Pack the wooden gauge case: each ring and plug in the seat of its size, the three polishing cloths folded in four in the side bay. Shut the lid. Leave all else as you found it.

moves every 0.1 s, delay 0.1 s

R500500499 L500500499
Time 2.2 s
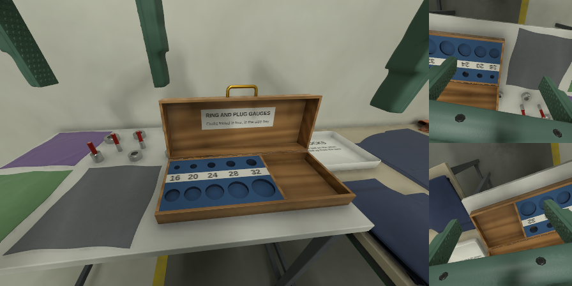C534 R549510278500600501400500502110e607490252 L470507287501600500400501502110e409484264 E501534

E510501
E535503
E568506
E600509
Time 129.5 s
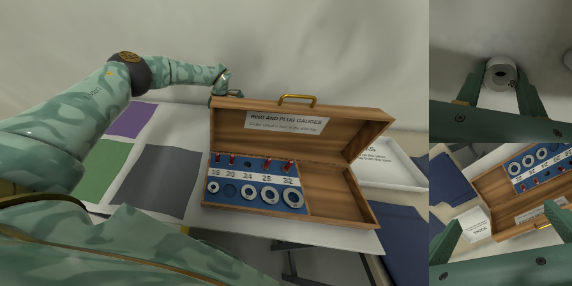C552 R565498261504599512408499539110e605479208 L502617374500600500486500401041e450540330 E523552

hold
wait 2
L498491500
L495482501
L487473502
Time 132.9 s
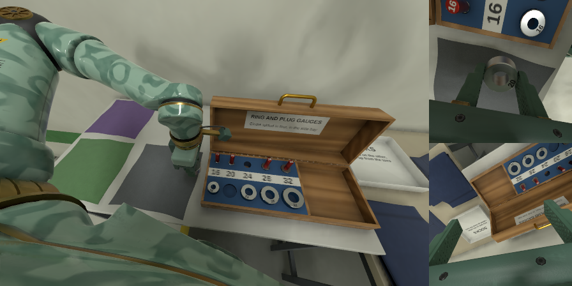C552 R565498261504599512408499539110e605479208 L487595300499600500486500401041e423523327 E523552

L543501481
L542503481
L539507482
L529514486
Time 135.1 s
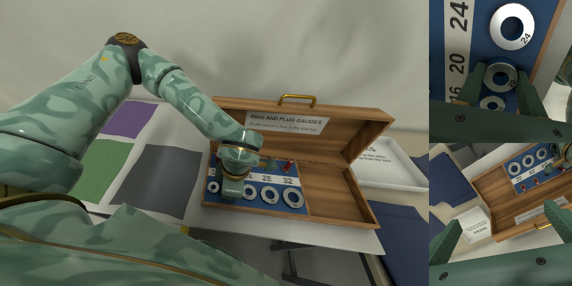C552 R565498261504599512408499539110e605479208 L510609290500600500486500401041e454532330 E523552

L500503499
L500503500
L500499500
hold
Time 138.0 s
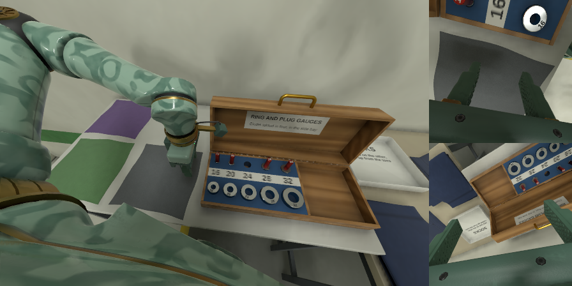C552 R565498261504599512408499539110e605479208 L477593304501600500490500401053e405523320 E523552

L466499516500498501497
L467500519500497501500
L468500522500496502500
L472500527500493503500
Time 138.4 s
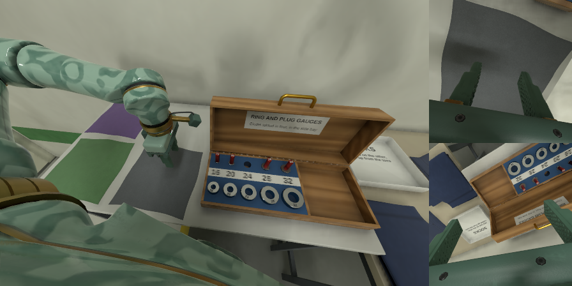C552 R565498261504599512408499539110e605479209 L462593312501600500494500400050e389527310 E523552

L476500531500491504500
L483499535500488504500
L489499537500486505497e506494505
L494500538500485505500e515492512
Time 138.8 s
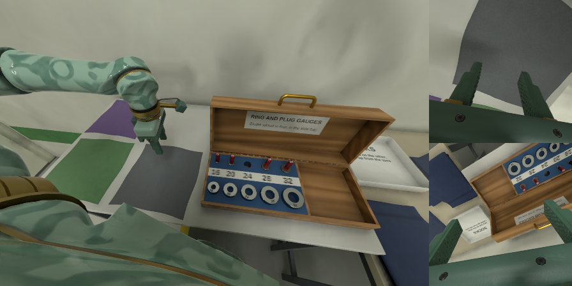C552 R565498261504599512408499539110e605479209 L453593325497600498509499400049e387527307 E523552

L498500539500484505500e519491515
L501500538500483506500
L502499536500483505500
L503499531499483505500
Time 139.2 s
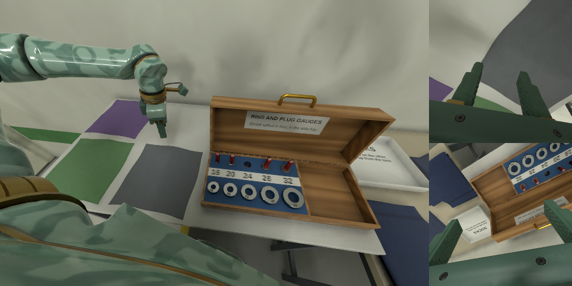C552 R565498261504599512408499539110e605479208 L453593340490599495532498405047e395524314 E523552

L504500526499483505500
L505500521498483504500
L506500518498483504500
L506500514497484504500
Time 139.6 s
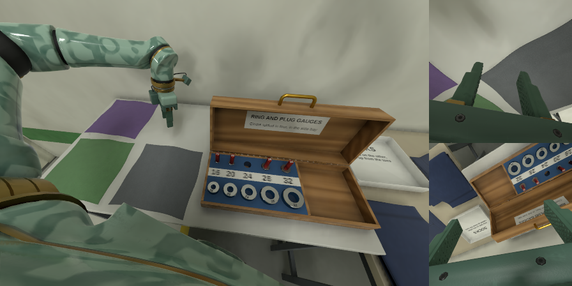C552 R565498261504599512408499539110e605479208 L454593351486598488555498416047e404523320 E523552

L507500511497484504500
L508500509497483503500
L508500507497484503500
L507500505496484503500
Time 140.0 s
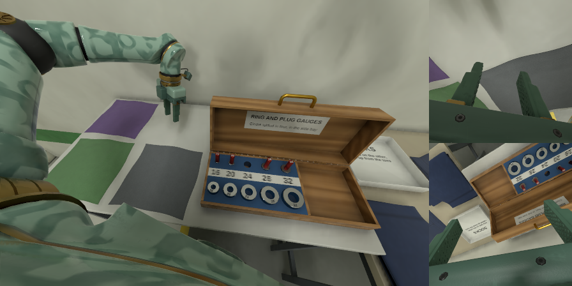C552 R565498261504599512408499539110e605479208 L457593356485597479574497432047e412524323 E523552

L508500504496484503500
L509500503496484503500
L510500502496483503500
L511501502496483503500
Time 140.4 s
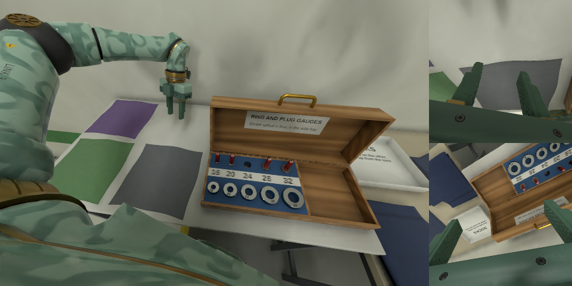C552 R565498261504599512408499539110e605479208 L461593358487594469588497452047e418525326 E523552

L513500502496484503500
L517500501496484503500
L521500500497484503500
L527501498497486502500
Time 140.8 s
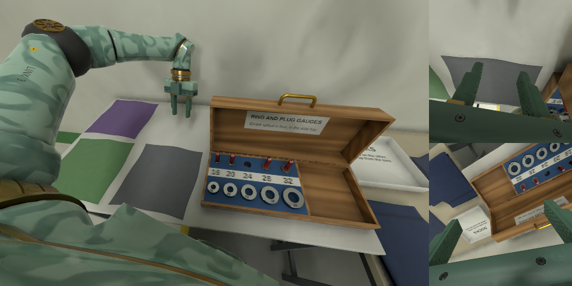C552 R565498261504599512408499539110e605479208 L467593358491591461597498475047e426528328 E523552

L534502496498489502500
L538502495499494501500
L538501494
L538501493
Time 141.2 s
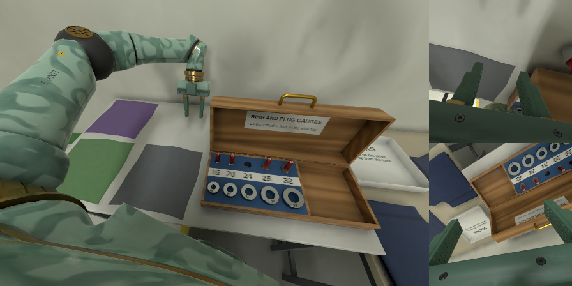C552 R565498261504599512408499539110e605479208 L482594357495590457599500488047e437530330 E523552

L537501493
L537501493
L536501493
L531501494
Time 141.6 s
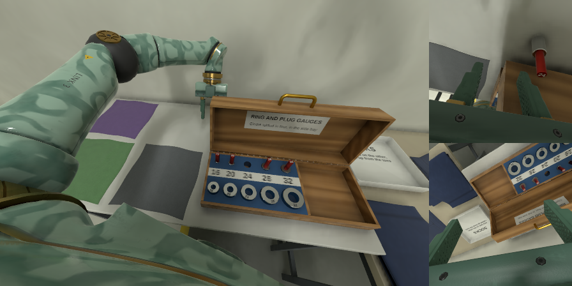C552 R565498261504599512408499539110e605479208 L498594354495590457599500488047e450532330 E523552

L525501496
L518501497
L513500497
hold
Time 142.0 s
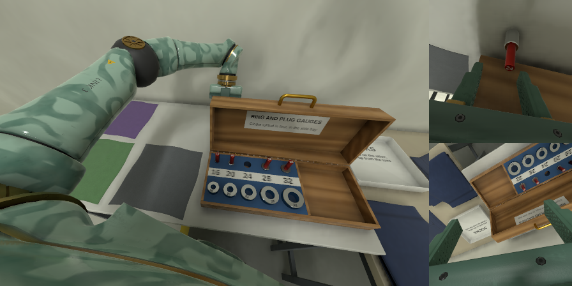C552 R565498261504599512408499539110e605479208 L507595353495590457599500488047e458534329 E523552

L502500499
hold
hold
L500499500500500500497
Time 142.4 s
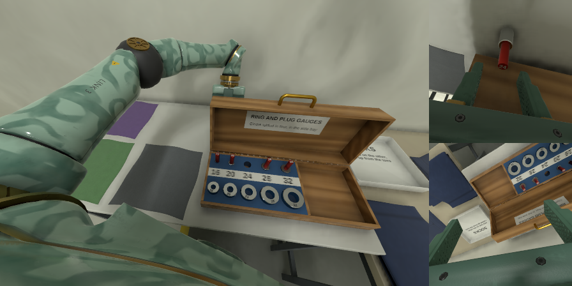C552 R565498261504599512408499539110e605479208 L509595352495590457599500488047e458534329 E523552

L500501499
L500503498500500500496
L500505497
L500505498
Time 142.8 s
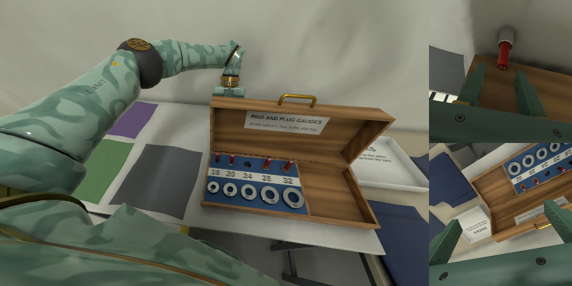C552 R565498261504599512408499539110e605479208 L509596352495590457599500488040e458534329 E523552

L500505498
L500505497
L500505497500500500496
L500505497
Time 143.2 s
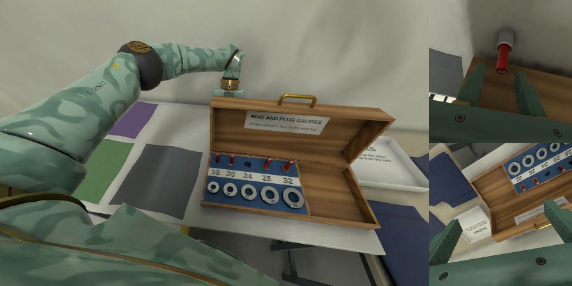C552 R565498261504599512408499539110e605479208 L509599351495590457599500488035e458536329 E523552

L500505498
L500505498
L501505498500500499497
L500505498
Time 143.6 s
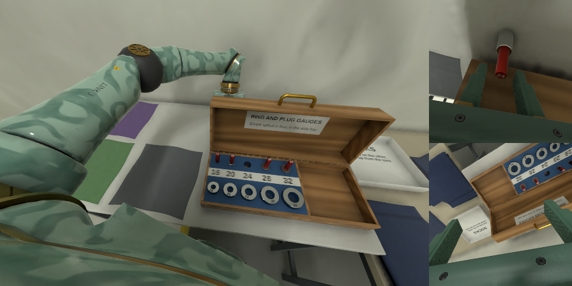C552 R565498261504599512408499539110e605479208 L509601350495590457599500488033e457537329 E523552

L500506498
L500506498
L500505498
L500505498
